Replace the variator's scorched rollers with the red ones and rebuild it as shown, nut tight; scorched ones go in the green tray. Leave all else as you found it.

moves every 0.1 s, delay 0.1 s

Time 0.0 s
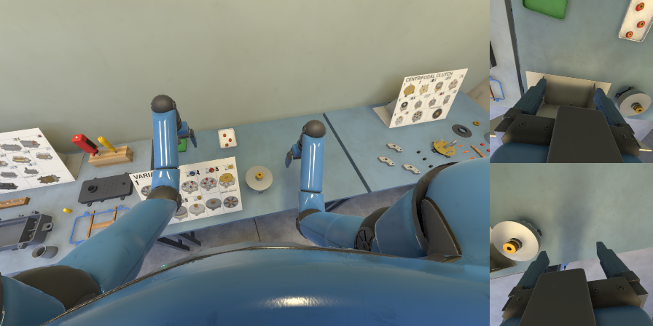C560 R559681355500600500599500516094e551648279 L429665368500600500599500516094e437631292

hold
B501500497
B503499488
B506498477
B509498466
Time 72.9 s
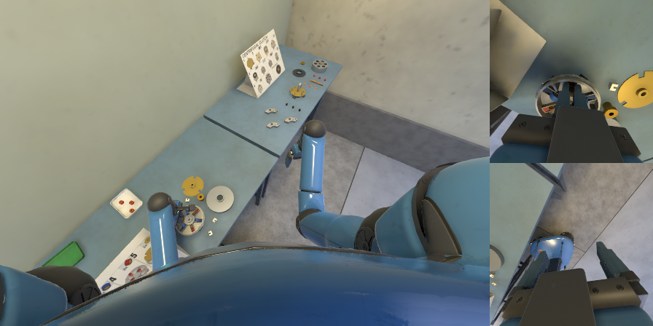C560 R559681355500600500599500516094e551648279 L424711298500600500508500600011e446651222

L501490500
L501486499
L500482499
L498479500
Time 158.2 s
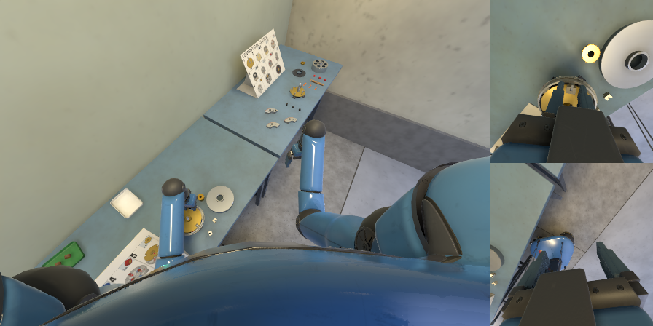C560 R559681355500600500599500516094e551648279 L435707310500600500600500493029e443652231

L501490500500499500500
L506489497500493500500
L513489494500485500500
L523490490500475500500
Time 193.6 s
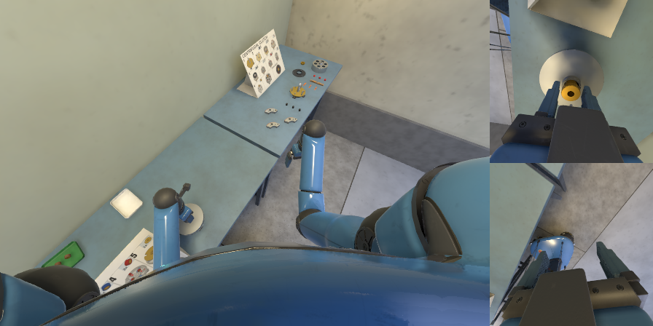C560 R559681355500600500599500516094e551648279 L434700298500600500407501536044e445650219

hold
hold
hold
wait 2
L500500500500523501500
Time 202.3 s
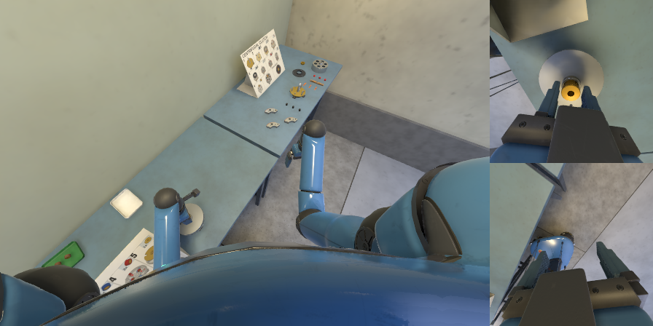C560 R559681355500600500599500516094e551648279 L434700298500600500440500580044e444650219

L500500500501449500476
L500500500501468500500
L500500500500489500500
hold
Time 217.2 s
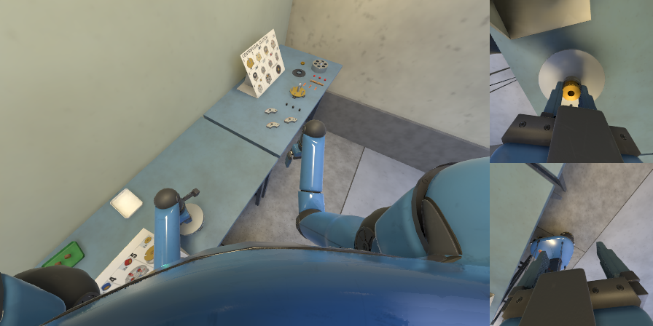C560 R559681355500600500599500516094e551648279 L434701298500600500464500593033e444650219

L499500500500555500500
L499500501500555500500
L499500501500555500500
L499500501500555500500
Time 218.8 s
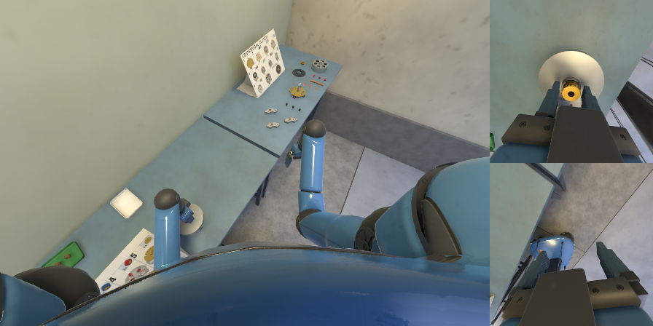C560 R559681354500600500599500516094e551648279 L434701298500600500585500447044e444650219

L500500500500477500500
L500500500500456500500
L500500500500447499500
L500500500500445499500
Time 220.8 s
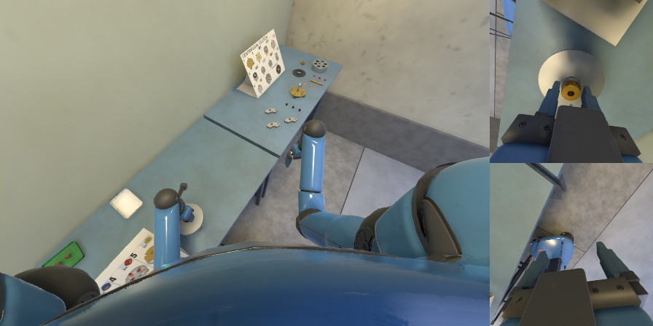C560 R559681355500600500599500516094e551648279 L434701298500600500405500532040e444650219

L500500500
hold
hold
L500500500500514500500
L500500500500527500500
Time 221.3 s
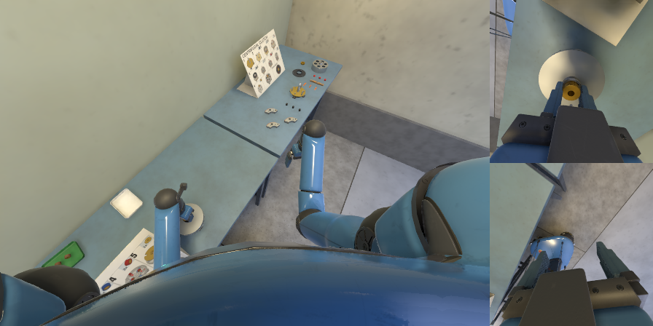C560 R559681355500600500599500516094e551648279 L434701298500600500405500532033e445650219

L500500500500531500500
L500500500500531500500
L500500500500531500500
L500500500500532500500
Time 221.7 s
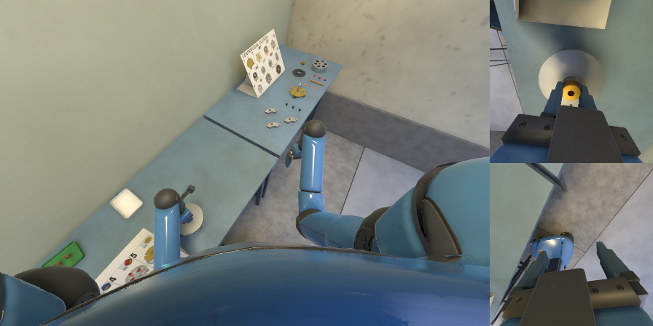C560 R559681355500600500599500516094e551648279 L434701298500600500432500574033e444650219

L500500500500532500500
L500500500500531500500
L500500500500531500500
L499500500500532500500
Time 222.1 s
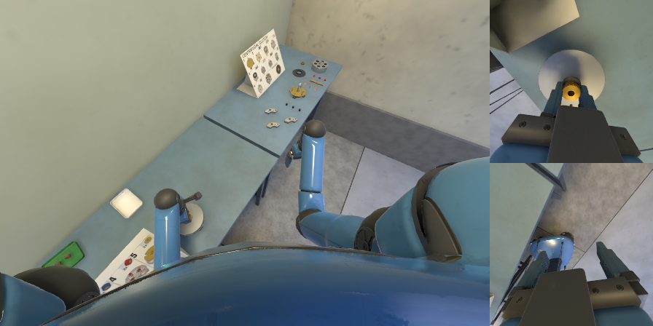C560 R559681355500600500599500516094e551648279 L434701298500600500474500597033e444650219

L499500500500531500500
L499500501500531500500
L500500501500532500500
L500500501500531500500
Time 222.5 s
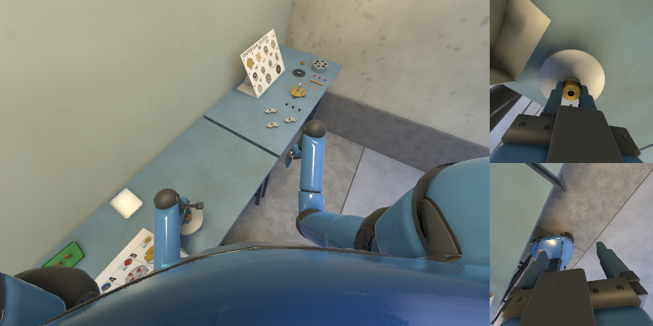C560 R559681355500600500599500516094e551648279 L434701298500600500516500599033e444650219

L500500501500531500500
L500500501500532500500
L499500501500532500500
L499500501500531500500
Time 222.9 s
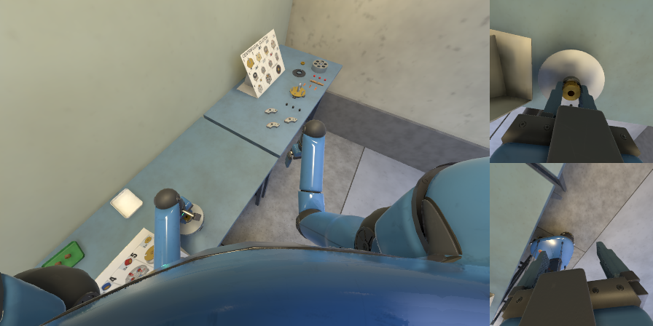C560 R559681355500600500599500516094e551648279 L434701298500600500565500576033e444650219

L500500501500531500500
L500500501500531500500
L500500501500524500500
L500500500500516500500
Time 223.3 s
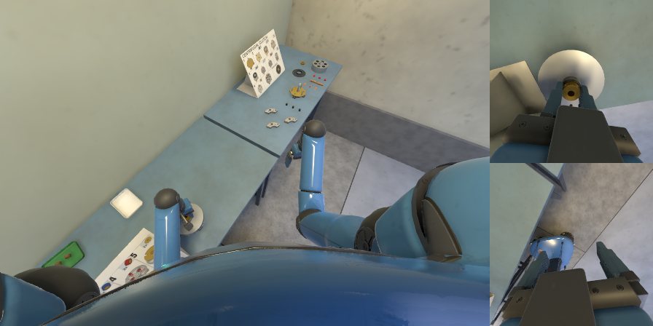C560 R559681355500600500599500516094e552648279 L434701298500600500591500540033e445650219

L500500500500512500500
L500500500500510500500
L500500500500510500500
L500500499500512500500
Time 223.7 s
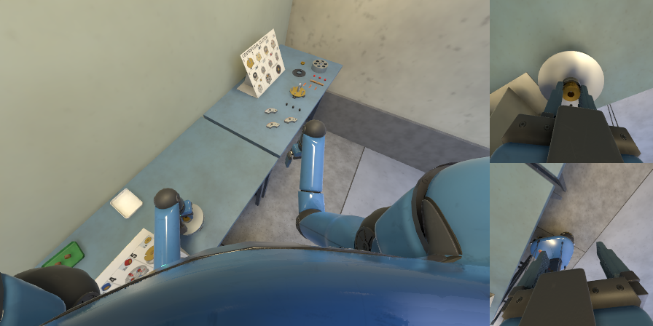C560 R559681355500600500599500516094e551648279 L434701298500600500597500523032e444650220

L500500500500519500500
L500500500500527500500
L500500500500532500500
L500500500500494500500
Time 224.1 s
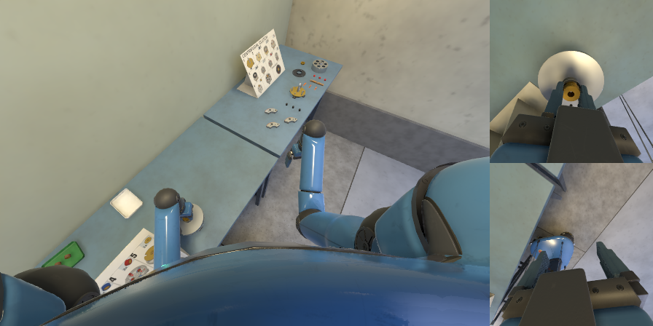C560 R559681355500600500599500516094e551648279 L434701298500600500600500493032e444650219

hold
hold
hold
hold
L500500500500504500500
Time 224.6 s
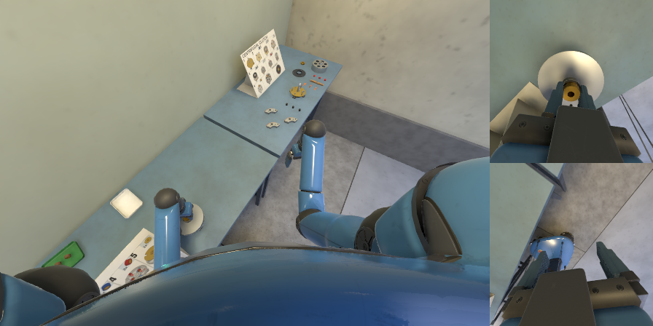C560 R559681355500600500599500516094e551648279 L434701298500600500600500504031e444650220

L500500500500509500500
L500500499500512500500
L500500499500513500500
hold
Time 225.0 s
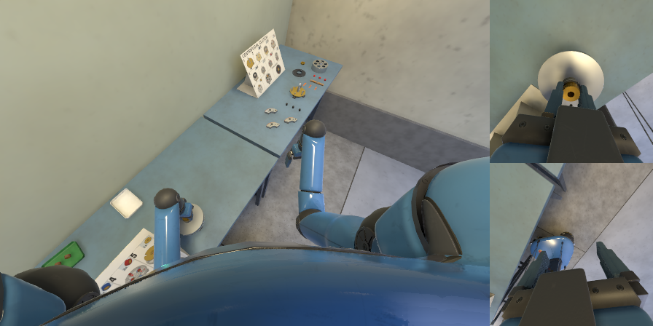C560 R559681355500600500599500516094e551648279 L434701298500600500600500495032e444650219

L500500500500505500500
hold
hold
L500500500500503500516
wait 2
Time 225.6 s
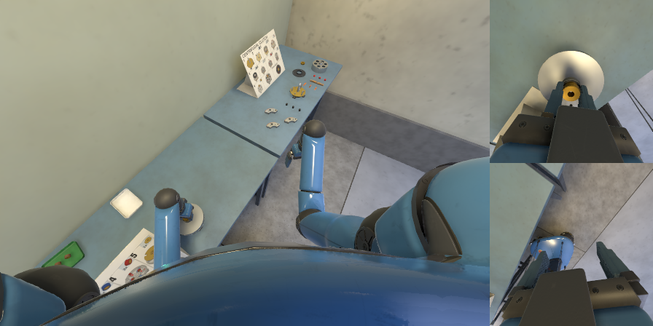C560 R559681355500600500599500516094e551648279 L434701298500600500600500490032e444650219

hold
hold
hold
L500498500500500500512
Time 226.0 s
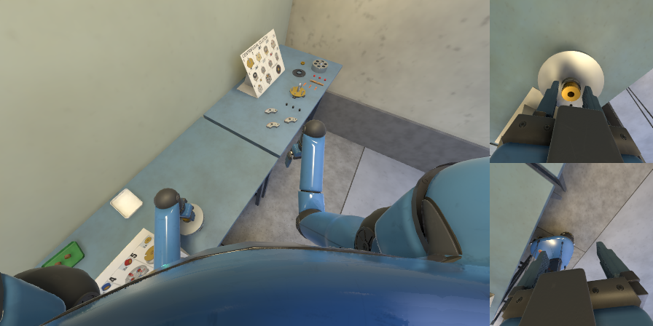C560 R559681355500600500599500516094e551648279 L434701298500600500599500488048e444650219

L500496500
L500493500
L500490500
L500487498501500500500
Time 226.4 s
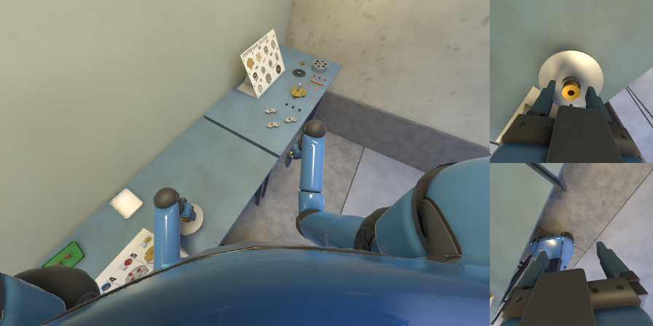C560 R559681355500600500599500516094e551648279 L434699298500600500599500489060e444650220

L500486496503498501500
L501486492505495501500
L502486487507493501500
L503489482510490500500
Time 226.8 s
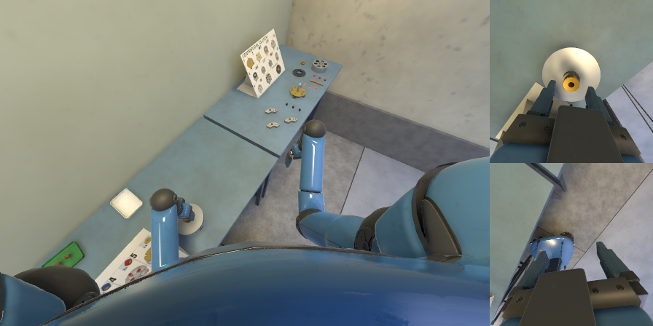C560 R559681354500600500599500516094e551648279 L434693295499600505600501493060e445649213

L503492479513488500500
L502494480512489500500
L502496484509492499500
L501498491506495499500
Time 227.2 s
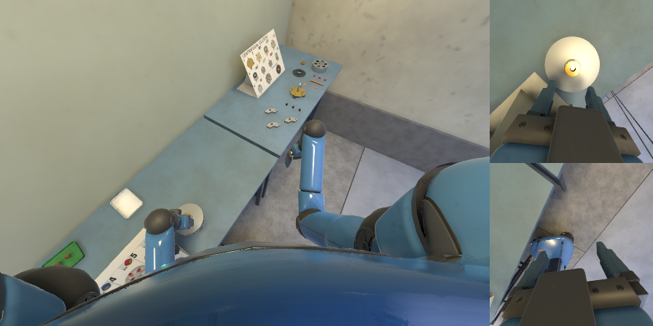C560 R559681355500600500599500516094e551648279 L435690288497598520600501508060e447643198

L501499497503497500500
hold
hold
hold
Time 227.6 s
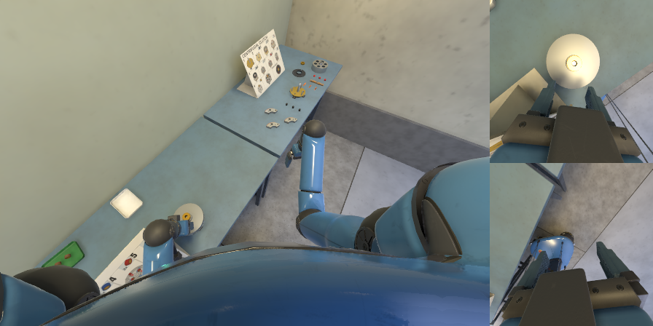C560 R559681355500600500599500516094e551648279 L436689286496597526599500514060e448640192

L506493507498501500520
L513485515495500499500
L521483526492500499500
L527484535489500498500
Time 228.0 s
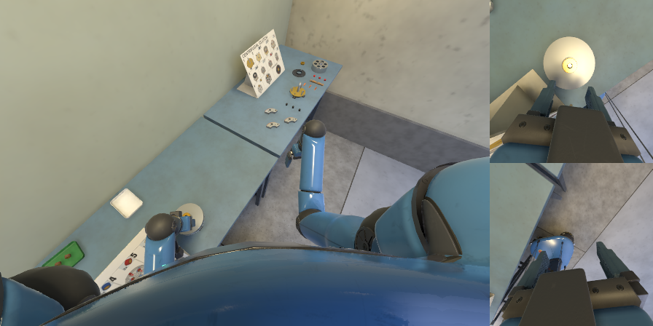C560 R559681355500600500599500516094e551648280 L438686289497597523599500513064e444643198

L531487538490500498500
L530492537493500498500
L524499528495500498500
L517503518497500498500
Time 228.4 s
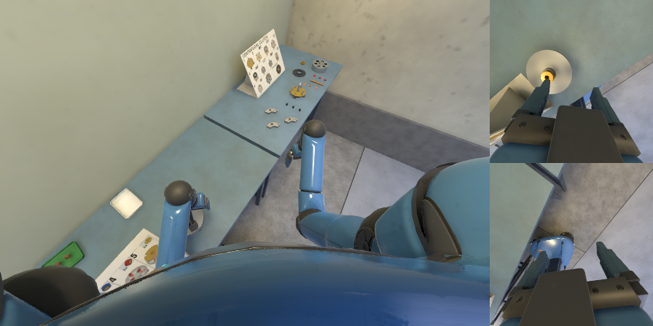C560 R559681354500600500599500516094e552648278 L451680304499600510599500514080e441651224

L509503508499501498500
L502501502
hold
hold
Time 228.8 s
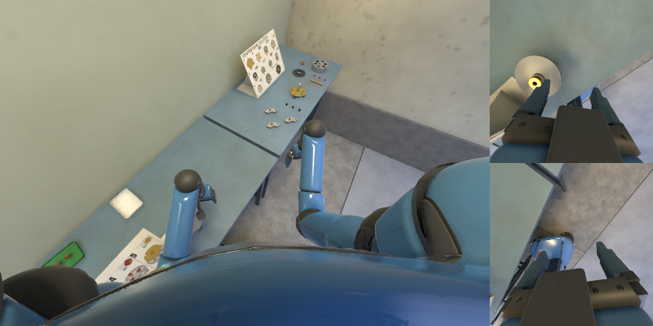C560 R559681355500600500599500516094e551648279 L455682310501600507599498513080e442652232

hold
hold
hold
hold
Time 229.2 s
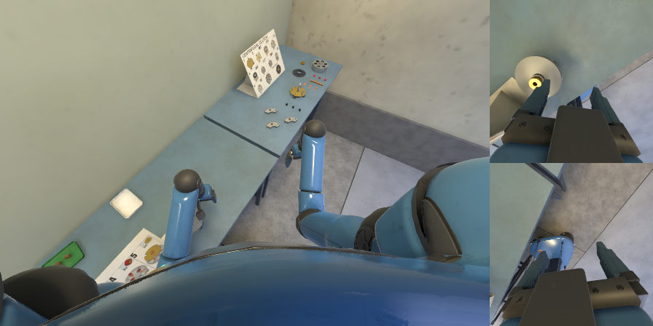C560 R559681354500600500599500516094e551648279 L455682310501600507599498513080e442652232

hold
hold
hold
hold
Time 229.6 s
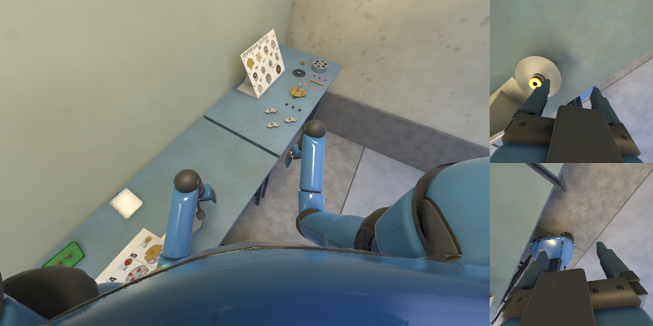C560 R559681355500600500599500516094e552648279 L455682310501600507599498513080e442652232

hold
hold
hold
hold
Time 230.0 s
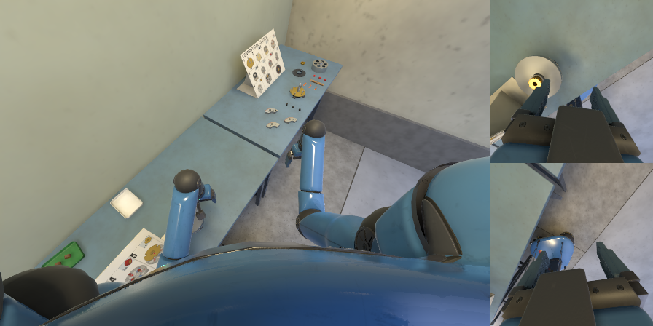C560 R559681355500600500599500516094e551648279 L455682310501600507599498513080e442652232

done
